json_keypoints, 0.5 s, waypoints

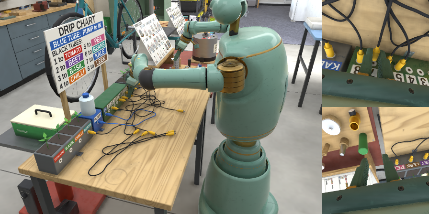R 456 -361 155, 42 0 -91, 0 100 1, 30. L 624 1 52, 34 -1 -94, 1 100 -1, 13. Base. Camera 74 1173 692, 26 -83 -49, -96 -29 -2
{"right": {"points": [405.1, -361.1, 264.1, 455.7, -385.4, 155.1, 455.9, -335.7, 155.5]}, "left": {"points": [583.5, 2.3, 164.9, 624.3, 17.3, 51.9, 623.9, -15.4, 52.1]}, "base": [0.0, 0.0, 0.000]}

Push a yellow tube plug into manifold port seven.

{"left": {"points": [603.5, 3.0, 163.8, 644.4, 11.6, 50.8, 644.2, -8.4, 51.0]}}
